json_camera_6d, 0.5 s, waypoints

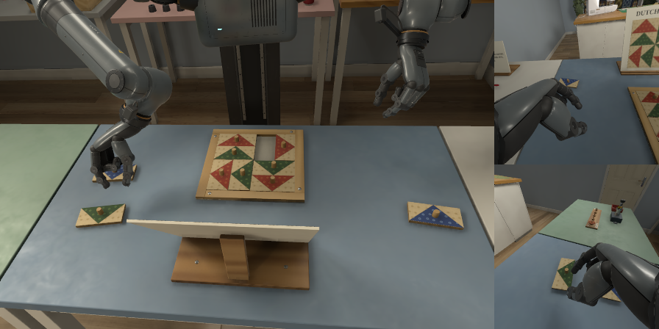R -287 34 775, 9 96 25, -98 4 20, 14, tips 16 25 123, 25 68 124, 6 44 75, -13 40 66. L 316 -133 808, -39 70 60, -35 -71 61, 15, tips 17 -25 124, 25 -68 125, 6 -43 75, -13 -40 66. Camera 620, -7 -72 -69
{"right": {"position": [-0.287, 0.034, 0.775], "rotation": [-0.185, 0.267, -0.946, -0.979, 0.035, 0.201], "gripper": 0.014, "thumb": [0.016, 0.025, 0.123], "index": [0.025, 0.068, 0.124], "middle": [0.006, 0.044, 0.075], "ring": [-0.013, 0.040, 0.066]}, "left": {"position": [0.316, -0.133, 0.808], "rotation": [-0.855, -0.028, -0.518, -0.346, -0.713, 0.609], "gripper": 0.015, "thumb": [0.017, -0.025, 0.124], "index": [0.025, -0.068, 0.125], "middle": [0.006, -0.043, 0.075], "ring": [-0.013, -0.040, 0.066]}}

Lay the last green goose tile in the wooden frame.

{"right": {"position": [-0.333, 0.076, 0.777], "rotation": [-0.321, 0.233, -0.918, -0.947, -0.097, 0.306], "gripper": 0.014, "thumb": [0.016, 0.025, 0.123], "index": [0.026, 0.067, 0.124], "middle": [0.006, 0.044, 0.074], "ring": [-0.013, 0.040, 0.066]}, "left": {"position": [0.316, -0.133, 0.808], "rotation": [-0.855, -0.027, -0.518, -0.346, -0.713, 0.609], "gripper": 0.015, "thumb": [0.017, -0.024, 0.124], "index": [0.026, -0.069, 0.125], "middle": [0.006, -0.043, 0.074], "ring": [-0.013, -0.040, 0.066]}}
